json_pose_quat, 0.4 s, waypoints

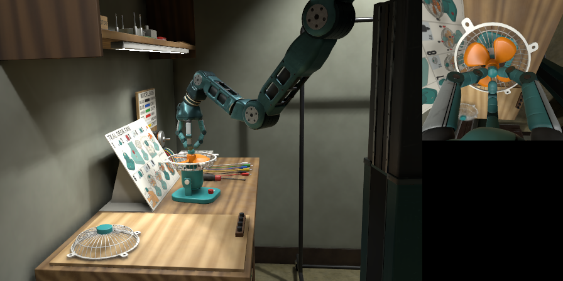R 464 -375 197, 0 0 -100, -84 55 0, 22, tips 0 -19 152, 17 10 153, -17 10 152. Base. Camera 383 1102 495, 1 -98 -19, -100 0 -3
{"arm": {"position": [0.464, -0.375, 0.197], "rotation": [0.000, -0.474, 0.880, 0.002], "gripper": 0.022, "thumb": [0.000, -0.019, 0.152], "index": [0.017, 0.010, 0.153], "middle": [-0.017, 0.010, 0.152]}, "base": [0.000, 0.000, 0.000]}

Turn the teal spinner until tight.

{"arm": {"position": [0.465, -0.376, 0.200], "rotation": [-0.002, -0.753, 0.658, 0.002], "gripper": 0.007, "thumb": [0.000, -0.012, 0.152], "index": [0.010, 0.006, 0.153], "middle": [-0.011, 0.007, 0.152]}}
